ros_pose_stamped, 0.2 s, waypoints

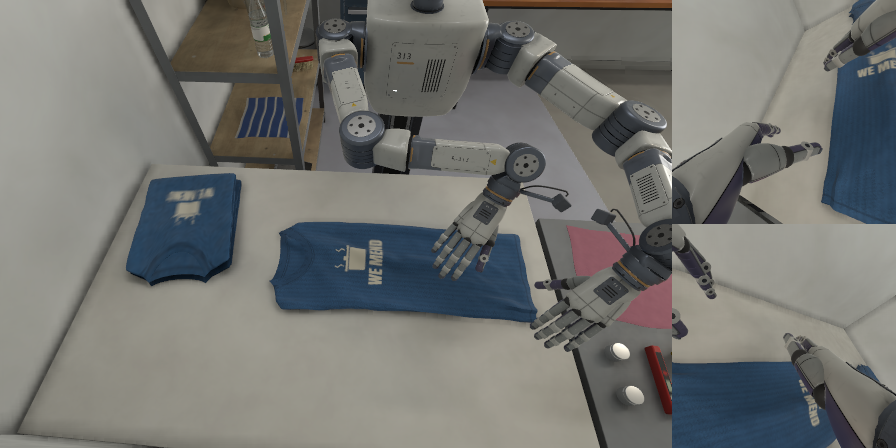R 565 116 954, 2 -2 -100, 79 -61 2, 30, tips 55 104 74, 27 143 96, 4 153 102, -18 145 98, -39 123 85. L 692 279 954, -4 -6 -100, -65 76 -2, 63, tips 71 -44 113, 22 -119 118, 4 -125 121, -15 -129 112, -36 -118 91. Base. Camera 950 -146 1641, -54 -6 -84, -8 100 -2
right_pose: {position: {x: 0.5645, y: 0.1160, z: 0.9543}, orientation: {x: 0.897, y: 0.442, z: 0.003, w: 0.011}}
right_gripper: {position: 0.0295}
right_thumb: {thumb_x: 0.0551, thumb_y: 0.1039, thumb_z: 0.0741}
right_index: {index_x: 0.0271, index_y: 0.1434, index_z: 0.0963}
right_middle: {middle_x: 0.0041, middle_y: 0.1534, middle_z: 0.1021}
right_ring: {ring_x: -0.0176, ring_y: 0.1450, ring_z: 0.0975}
right_little: {little_x: -0.0395, little_y: 0.1225, little_z: 0.0850}
left_pose: {position: {x: 0.6924, y: 0.2795, z: 0.9544}, orientation: {x: 0.343, y: -0.939, z: 0.023, w: 0.029}}
left_gripper: {position: 0.0634}
left_thumb: {thumb_x: 0.0708, thumb_y: -0.0435, thumb_z: 0.1130}
left_index: {index_x: 0.0223, index_y: -0.1187, index_z: 0.1182}
left_middle: {middle_x: 0.0040, middle_y: -0.1252, middle_z: 0.1210}
left_ring: {ring_x: -0.0153, ring_y: -0.1295, ring_z: 0.1115}
left_little: {little_x: -0.0361, little_y: -0.1179, little_z: 0.0914}
base: {forward: 0.0000, left: 0.0000, turn_left: 0.000}

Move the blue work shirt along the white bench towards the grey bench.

right_pose: {position: {x: 0.5645, y: 0.1160, z: 0.9542}, orientation: {x: 0.897, y: 0.442, z: 0.004, w: 0.012}}
right_index: {index_x: 0.0271, index_y: 0.1433, index_z: 0.0964}
right_middle: {middle_x: 0.0044, middle_y: 0.1533, middle_z: 0.1022}
right_ring: {ring_x: -0.0181, ring_y: 0.1450, ring_z: 0.0973}
right_little: {little_x: -0.0397, little_y: 0.1223, little_z: 0.0860}
left_pose: {position: {x: 0.6924, y: 0.2795, z: 0.9543}, orientation: {x: 0.343, y: -0.938, z: 0.023, w: 0.029}}
left_gripper: {position: 0.0960}
left_thumb: {thumb_x: 0.0208, thumb_y: 0.0105, thumb_z: 0.1240}
left_index: {index_x: 0.0213, index_y: -0.1057, index_z: 0.1243}
left_middle: {middle_x: 0.0040, middle_y: -0.1062, middle_z: 0.1250}
left_ring: {ring_x: -0.0123, ring_y: -0.1085, ring_z: 0.1215}
left_little: {little_x: -0.0296, little_y: -0.1081, little_z: 0.0997}
base: {forward: 0.0000, left: -0.0001, turn_left: 0.000}
